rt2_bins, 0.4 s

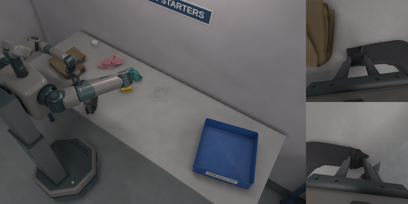R 344 -134 21, -1 0 -100, -75 -66 1, 48. L 461 150 20, 0 0 -100, 11 -99 0, 48. Base. Camera -326 -1199 1565, 51 36 -78, 59 -81 2

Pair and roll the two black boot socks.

0 128 128 151 128 128 128 160 128 125 132 128 128 128 159 128 128 128
